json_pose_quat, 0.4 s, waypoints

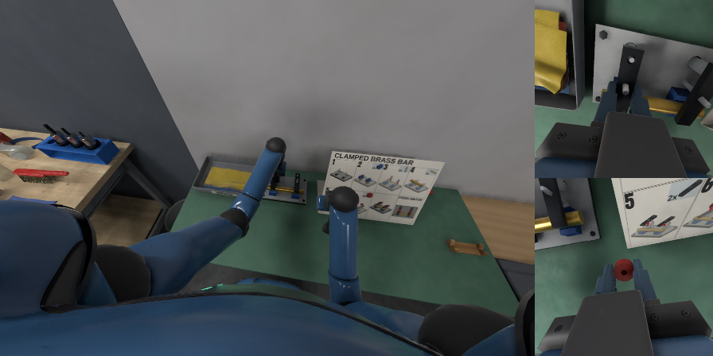R 455 -166 968, 36 0 -93, 0 -100 0, 28. L 590 52 917, 0 0 -100, 0 -100 0, 23. Base. Head 9 54. Camera 103 10 1621, 57 9 -81, 15 -99 0
{"right": {"position": [0.455, -0.166, 0.968], "rotation": [0.001, 0.983, 0.001, 0.182], "gripper": 0.028}, "left": {"position": [0.590, 0.052, 0.917], "rotation": [0.001, -1.000, 0.002, -0.001], "gripper": 0.023}, "base": [0.000, 0.000, 0.000], "head": [0.150, 0.950]}

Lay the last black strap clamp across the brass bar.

{"right": {"position": [0.455, -0.165, 0.968], "gripper": 0.000}, "left": {"position": [0.590, 0.051, 0.917], "rotation": [0.002, -1.000, 0.002, 0.000], "gripper": 0.042}}
